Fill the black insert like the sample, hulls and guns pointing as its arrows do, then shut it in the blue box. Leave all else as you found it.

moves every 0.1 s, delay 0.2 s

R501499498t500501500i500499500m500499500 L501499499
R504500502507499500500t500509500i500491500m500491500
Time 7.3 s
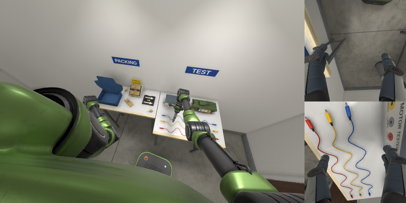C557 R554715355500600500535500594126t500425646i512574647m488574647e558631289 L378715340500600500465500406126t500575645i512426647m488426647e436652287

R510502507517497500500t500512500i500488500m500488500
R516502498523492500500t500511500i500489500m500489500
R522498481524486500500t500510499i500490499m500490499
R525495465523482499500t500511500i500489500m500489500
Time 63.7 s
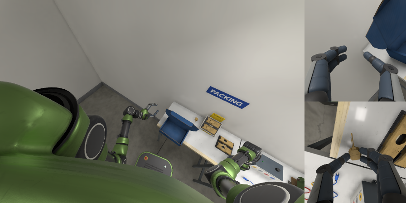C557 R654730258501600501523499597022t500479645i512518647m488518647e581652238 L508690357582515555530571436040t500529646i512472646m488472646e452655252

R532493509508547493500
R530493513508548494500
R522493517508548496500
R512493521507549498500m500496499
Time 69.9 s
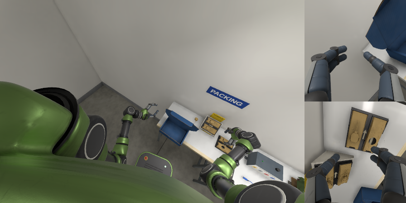C557 R652715303501600500478500402078t500452646i512546647m488546647e575653239 L508690357582515555530571436040t500529646i512472646m488472646e452655252

R459489516500453500500
R458495516500453500500
R458501515500454501500
R460504515500456501500
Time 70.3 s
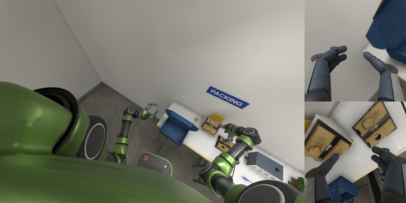C557 R639708308501600500534500406080t500451646i512548646m488547647e574653240 L508690357582515555530571436040t500529646i512472646m488472646e452655252

R466505512500463501500
R474504509500471501500
R484502505500483501500
hold
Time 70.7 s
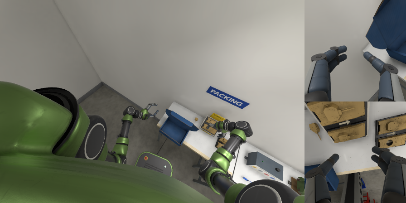C557 R625709313501600500577500436080t500451646i512548646m488547647e574653243 L508690357582515555530571436040t500529646i512472646m488472646e452655252

hold
hold
R499499499500500500500
B500501500
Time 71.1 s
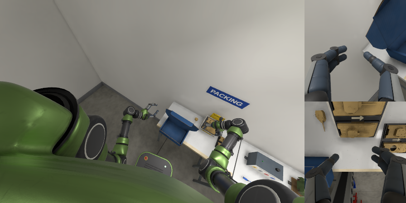C557 R621710314500600500586500449080t500451646i512548646m488547647e575652245 L508690356582515555530571436040t500529646i512472646m488472646e452655252

B503508500
B509521500
B515534501
B520544501
B522550501
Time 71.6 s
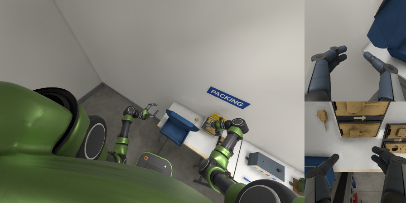C557 R620710316499600501586501449080t500451646i512548646m488547647e572653247 L507690358582515555530571437040t500529646i512472646m488472646e449655254

B522551501
B520546501
B515535501
B509522501
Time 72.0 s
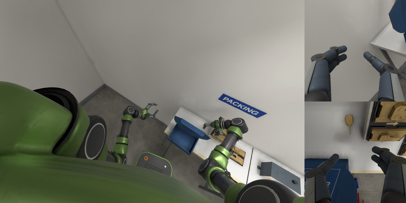C557 R621710314500600500586500449080t500451646i512548646m488547647e575652244 L508691356582515555530571436040t500529646i512472646m488472646e453655251

hold
hold
hold
hold
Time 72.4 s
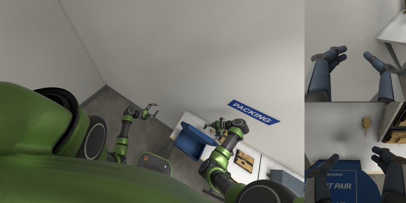C557 R623709313500600500586500449080t500451646i512548646m488547647e577652242 L510691355582515555530571436040t500529646i512472646m488472646e454655249

hold
hold
hold
hold
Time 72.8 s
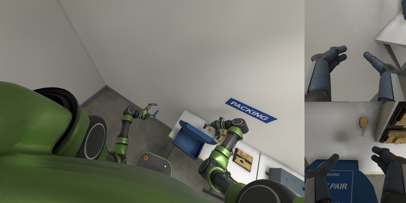C557 R621710315499600500586501449080t500451646i512548646m488547647e574652246 L508690357582515555530571436040t500529646i512472646m488472646e451655253

hold
hold
hold
hold
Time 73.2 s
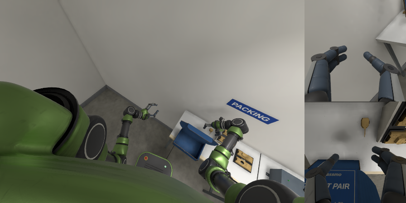C557 R621710314500600500586500449080t500451646i512548646m488547647e575652244 L509690356582515555530571436040t500529646i512472646m488472646e452655251

R499498500500499499500
R498493499502492493500
R497488500504484487500
R494485504505473480500
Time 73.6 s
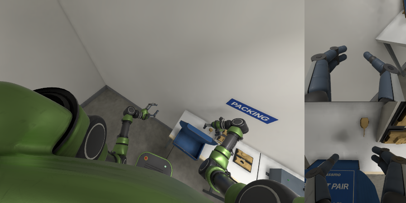C557 R621710314500600500586500449080t500451646i512548646m488547647e575652245 L508690357582515555530571436040t500529646i512472646m488472646e452655252

R492486510505466476500
R489490516505460474500
R488495520504458475500
R489498522502456477500
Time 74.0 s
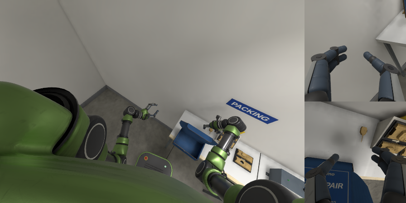C557 R620705316519598508595483474080t500451646i512548646m488547647e569654242 L508690357582515555530571436040t500529646i512472646m488472646e452655252

R490500522500456479500
R493502521498455481500
R497505520496454483500
R504509516494453485500
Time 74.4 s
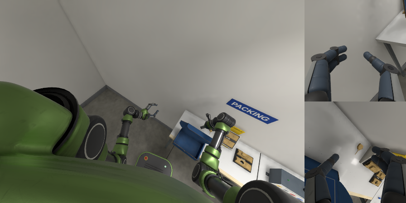C557 R617704324538589527587456522080t500451646i512548646m488547647e565655240 L508690357582515555530571436040t500529646i512472646m488472646e452655252

R510513510492453487500
R515515504490453488500
R517515499488453489500
R518513497486454491500
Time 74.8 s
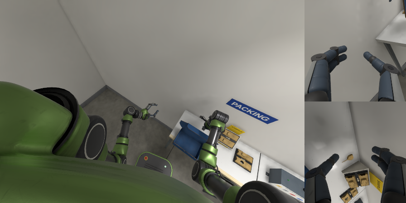C557 R618707331535584542552445565080t500451646i512548646m488547647e566654243 L508690357582515555530571436040t500529646i512472646m488472646e452655252

R518513495484454492500
R519513495483454494500
R518513495481455495500
R518513497479456495500
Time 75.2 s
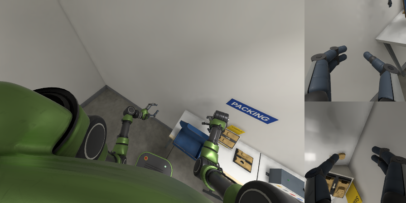C557 R624712330519587544501454589080t500451646i512548646m488547647e569653247 L508690356582515555530571436040t500529646i512472646m488472646e452655252

R517513497477456496500
R517513497475457497500
R515512497475460497500
R511514498480469498500
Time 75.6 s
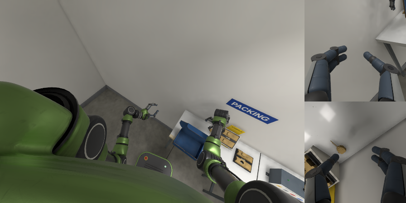C557 R630718329504596528451478584080t500451646i512548646m488547647e574650255 L508690356582515555530571436040t500529646i512472646m488472646e452655252

R507515499485479499500
R503511499492489499500
hold
hold
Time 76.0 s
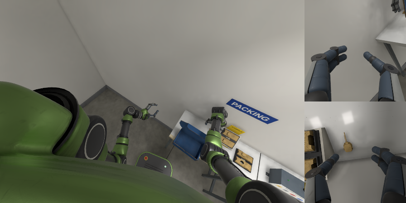C557 R635723328500600503420498560080t500451646i512548646m488547647e578645264 L508690356582515555530571436040t500529646i512472646m488472646e452655251

hold
R500509497500500500500t500504500i500495500m500497500
R500518496500499500500m500496500
R500523496t500504500
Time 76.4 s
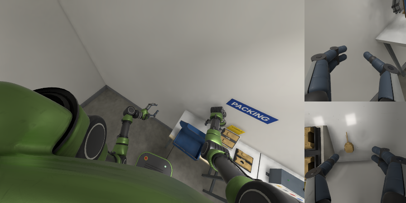C557 R635724328500600500418500557080t500451646i512548646m488547647e579644266 L508690356582515555530571436040t500529646i512472646m488472646e452655252

R500521497
R500518499t500506500i500495500m500496500
R500516499t500501500i500498500m500499500
R500511499i500501500
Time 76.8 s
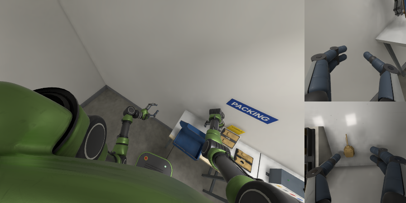C557 R635731327500600500417500556072t500455646i512543646m488544647e580643267 L508690356582515555530571436040t500529646i512472646m488472646e452655252

Ri500502500
hold
R499499499
hold
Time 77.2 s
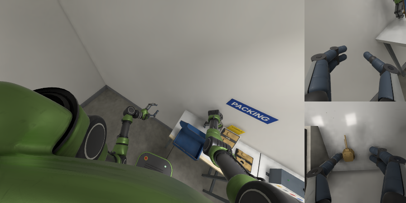C557 R636736327500600500417500556069t500456646i512542646m488543647e582641270 L508690356582515555530571436040t500529646i512472646m488472646e452655251

Rt500504500i500496500m500496500
Rt500505500i500495500m500495500
Ri500495500
Rt500505500i500495500m500495500
Rt500505500i500495500m500495500
Rt500505500i500495500m500495500
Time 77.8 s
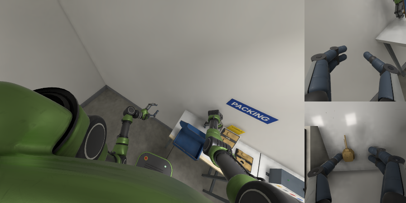C557 R635736327500600500417500556062t500460646i512539646m488539647e582641270 L508690356582515555530571436040t500529646i512472646m488472646e452655251

Rt500505500i500495500m500495500
Rt500505500i500495500m500495500
Rt500505500i500495500m500494500
Rt500506500i500495500m500494500
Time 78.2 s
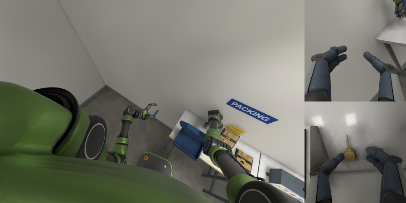C557 R635736327500600500417500556051t500465646i512533646m488534647e582641270 L508690356582515555530571436040t500529646i512472646m488472646e452655252

Rt500506500i500495500m500494500
Rt500506500i500495500m500494500
Rt500506500i500495500m500494500
Rt500506500i500495500m500494500
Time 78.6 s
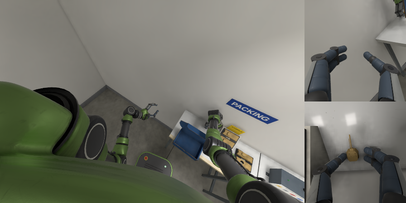C557 R635736327500600500417500556039t500472646i512528647m488527647e582641270 L508690356582515555530571436040t500529646i512472646m488472646e452655252

Rt500506500i500495500m500494500
Rt500506500i500495500m500494500
Rt500501499i500495500m500499499
Rt500500499i500495500m500499499
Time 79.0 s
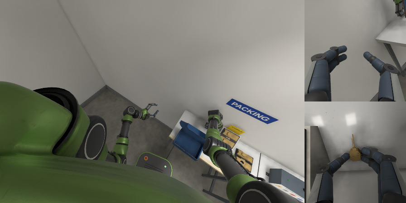C557 R635736327500600500417500556026t500478646i512522647m488521647e582641270 L508690356582515555530571436040t500529646i512472646m488472646e452655252

Rt500502499i500499500m500497499
Rt500507499i500499500m500494499
Rt500508498i500499499
Ri500498499
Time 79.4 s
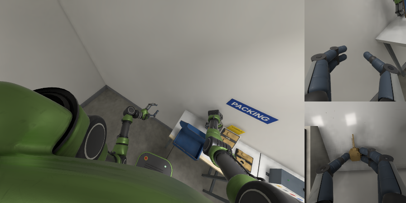C557 R635736327500600500417500556024t500478646i512519647m488521647e582641270 L508690356582515555530571436040t500529646i512472646m488472646e452655252

Rt500505499i500497499
Rt500505499m500494498
hold
hold
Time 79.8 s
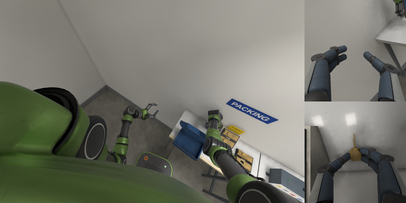C557 R636736327500600500417500556023t500481646i512520647m488520647e582641270 L508690356582515555530571436040t500529646i512472646m488472646e452655252

R500489499
R500477499502502500500t500506498
R499465498509511498500i500497499
R498459497517522497500
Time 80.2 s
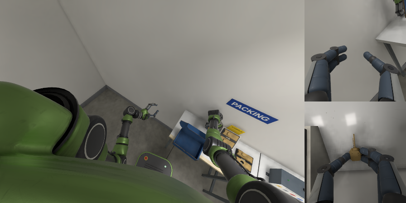C557 R635735327500600500417500556023t500480646i512519647m488520647e581642269 L508690356582515555530571436040t500529646i512472646m488472646e452655251

R498456496524532496500t500506498i500496499m500493498
R498454496527537495500
R498453496528539495500
R499454495528540495500
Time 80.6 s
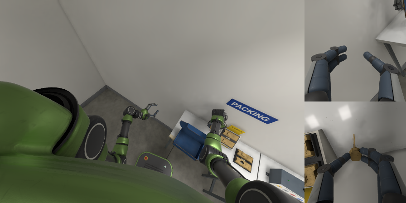C557 R635722327505599516431492572022t500481646i512519647m488520647e576648258 L508690356582515555530571436040t500529646i512472646m488472646e452655251

R502455492527541496500
R505458488526542496500
R510462481525542497500
R514469475525542497500
